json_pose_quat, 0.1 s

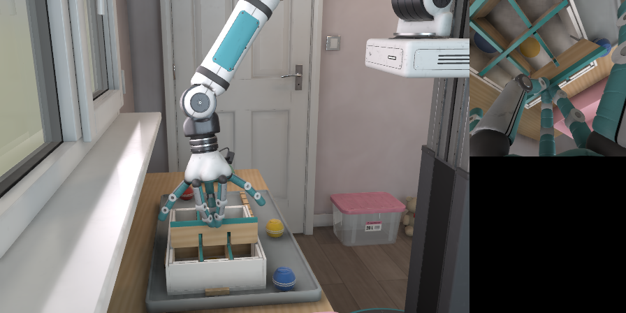R 576 308 870, -13 14 -98, -13 98 16, 1, tips 0 -10 146, 110 -36 130, 4 5 150, -6 6 147, -112 -36 129. Base. Camera 512 1178 1256, 2 -96 -27, -100 -2 -1
{"arm": {"position": [0.576, 0.308, 0.870], "rotation": [0.058, 0.071, -0.993, -0.074], "gripper": 0.001, "thumb": [0.000, -0.010, 0.146], "index": [0.110, -0.036, 0.130], "middle": [0.004, 0.005, 0.150], "ring": [-0.006, 0.006, 0.147], "little": [-0.112, -0.036, 0.129]}, "base": [0.000, 0.000, 0.000]}

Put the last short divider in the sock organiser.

{"arm": {"position": [0.577, 0.308, 0.863], "rotation": [0.057, 0.071, -0.993, -0.074], "gripper": 0.026, "thumb": [-0.001, 0.017, 0.127], "index": [0.112, -0.036, 0.129], "middle": [-0.017, -0.026, 0.119], "ring": [0.010, -0.012, 0.130], "little": [-0.111, -0.036, 0.129]}}
